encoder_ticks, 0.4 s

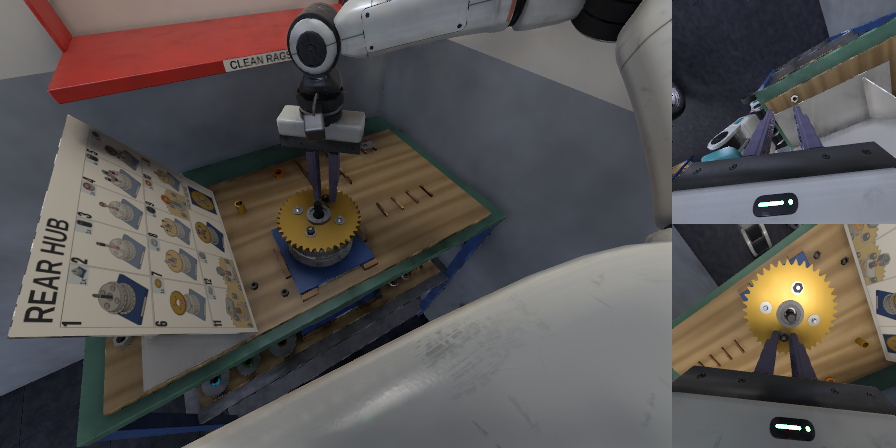R joints 116 31 -118 97 111 -75 91, 475 -155 145, 0 0 -100, 57 82 0, 21. L joints 111 73 -91 112 108 -102 -63, 376 332 224, -3 -10 -99, 97 -25 0, 36. Torso joints 337. Base. Head -24 52. Camera 139 -30 499, 57 -25 -79, -40 -92 0
3369,2406,708,3146,3311,1191,3088,21,3306,2880,1013,3326,3282,884,1337,36,337,0,0,2048,1778,2637

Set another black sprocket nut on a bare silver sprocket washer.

3407,2403,728,3145,3345,1156,3043,21,3305,2881,1012,3327,3281,885,1337,36,338,0,0,2048,1779,2637
